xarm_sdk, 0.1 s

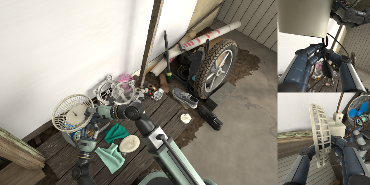R 638 -33 613, 70 54 -46, -35 -31 -89, 0, tips 0 7 138, 12 19 150, -12 19 150. L 644 -53 505, 60 -74 28, -79 -54 29, 0, tips 0 1 142, 12 -8 147, -12 2 143. Camera 250 83 1340, 36 -43 -82, -68 -72 8
right.set_servo_cartesian([638.4, -33.3, 612.9, -117.6, -1.3, -51.4])
right.set_gripper_position(0)
right.move_thumb(0.0, 7.1, 137.8)
right.move_index(11.5, 19.2, 149.5)
right.move_middle(-11.5, 18.8, 149.6)
left.set_servo_cartesian([644.0, -52.8, 504.8, 45.3, -66.2, 81.2])
left.set_gripper_position(0)
left.move_thumb(0.0, 0.5, 142.0)
left.move_index(11.5, -7.9, 147.1)
left.move_middle(-11.5, 2.0, 143.5)

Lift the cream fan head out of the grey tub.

right.set_servo_cartesian([637.9, -33.1, 614.8, -117.1, -1.1, -51.4])
right.move_thumb(0.0, 30.2, 115.5)
right.move_index(11.5, -15.1, 133.3)
right.move_middle(-11.5, -14.3, 134.1)
left.set_servo_cartesian([647.5, -56.8, 507.4, 43.7, -62.7, 83.1])
left.move_thumb(0.0, -26.3, 122.1)
left.move_index(11.5, 22.5, 129.1)
left.move_middle(-11.5, 23.4, 130.2)
